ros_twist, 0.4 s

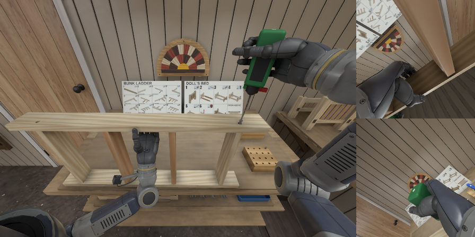R 462 -55 1365, 33 94 -2, 94 -33 3, 2, tips 12 26 127, 23 48 113, 4 38 106, -12 48 117, -40 75 104. L 404 207 1155, 0 2 100, -97 -23 1, 63, tips 15 -8 124, 20 -86 125, 4 -86 126, -13 -86 122, -27 -80 109. Base. Head 12 36. Camera 119 19 1409, 79 17 -59, 21 -98 0

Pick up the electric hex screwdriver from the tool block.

right_twist: {linear: {x: 0.000, y: 0.001, z: -0.004}, angular: {x: 0.00, y: 0.00, z: 0.00}}
right_gripper: {position: 0.000}
right_thumb: {thumb_x: 0.000, thumb_y: 0.000, thumb_z: 0.000}
right_index: {index_x: 0.000, index_y: 0.000, index_z: 0.000}
right_middle: {middle_x: 0.000, middle_y: 0.000, middle_z: 0.000}
right_ring: {ring_x: 0.000, ring_y: 0.000, ring_z: 0.000}
right_little: {little_x: 0.000, little_y: 0.000, little_z: 0.000}
left_twist: {linear: {x: 0.000, y: 0.000, z: 0.000}, angular: {x: 0.00, y: 0.00, z: 0.00}}
left_gripper: {position: 0.048}
left_thumb: {thumb_x: 0.000, thumb_y: 0.000, thumb_z: 0.000}
left_index: {index_x: 0.000, index_y: 0.000, index_z: 0.000}
left_middle: {middle_x: 0.000, middle_y: 0.000, middle_z: 0.000}
left_ring: {ring_x: 0.000, ring_y: 0.000, ring_z: 0.000}
left_little: {little_x: 0.000, little_y: 0.000, little_z: 0.000}
cmd_vel: {linear: {x: 0.000, y: 0.000}, angular: {z: 0.000}}
head: {pan: 0.00, tilt: 0.00}
